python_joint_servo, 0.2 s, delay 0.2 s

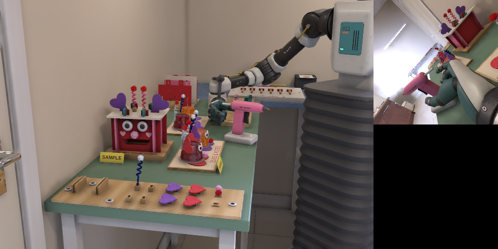R joints -8 50 100 139 -46 -6, 413 -226 94, -2 100 -7, 100 2 3, 52, tips 15 1 124, 15 92 125, 7 44 75, -10 41 66, -22 39 59. Torso joints 360. Base. Camera 1346 811 434, -56 -78 -27, -81 58 0
arm.servo_j([-0.132, 0.878, 1.744, 2.429, -0.807, -0.100])
arm.gripper.move(0.052)
arm.move_thumb(0.015, 0.001, 0.124)
arm.move_index(0.015, 0.092, 0.125)
arm.move_middle(0.007, 0.044, 0.075)
arm.move_ring(-0.010, 0.041, 0.066)
arm.move_little(-0.022, 0.039, 0.059)
torso.move(0.360)
base.move(0.000, 0.000, 0.000)

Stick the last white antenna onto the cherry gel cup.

arm.servo_j([-0.133, 0.877, 1.744, 2.428, -0.807, -0.100])
arm.gripper.move(0.072)
arm.move_thumb(0.015, -0.009, 0.123)
arm.move_index(0.019, 0.103, 0.125)
arm.move_middle(0.004, 0.066, 0.117)
arm.move_ring(-0.012, 0.049, 0.104)
arm.move_little(-0.021, 0.039, 0.085)
